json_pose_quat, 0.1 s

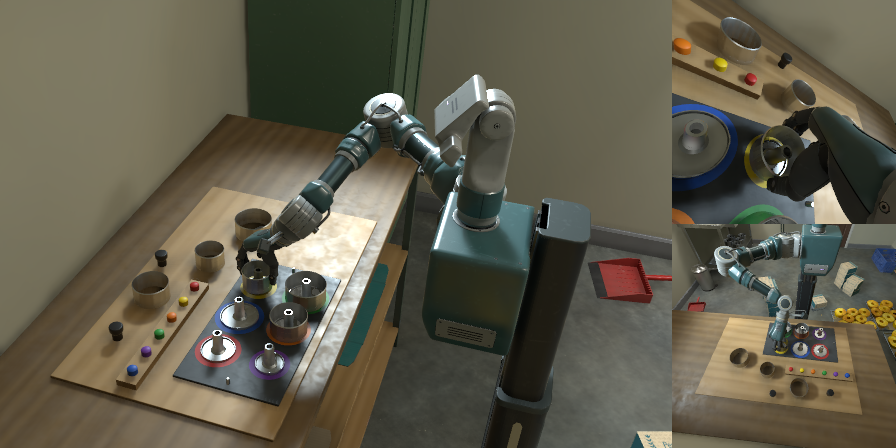R 518 -151 52, 0 1 -100, 95 -31 -1, 60, tips 12 10 124, 25 86 125, 4 84 124, -10 42 56, -22 42 51. Base. Camera 21 1081 1135, 21 -79 -58, -96 -28 4
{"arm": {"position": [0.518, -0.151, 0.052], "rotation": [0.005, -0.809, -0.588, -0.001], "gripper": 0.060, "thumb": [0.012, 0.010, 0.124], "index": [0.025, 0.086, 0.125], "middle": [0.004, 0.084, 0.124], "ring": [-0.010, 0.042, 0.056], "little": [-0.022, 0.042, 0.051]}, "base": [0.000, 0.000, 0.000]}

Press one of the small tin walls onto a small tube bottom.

{"arm": {"position": [0.518, -0.151, 0.053], "gripper": 0.045, "thumb": [0.022, 0.072, 0.097], "index": [0.021, 0.052, 0.118], "middle": [0.005, 0.054, 0.115], "ring": [-0.010, 0.042, 0.057], "little": [-0.021, 0.042, 0.051]}}
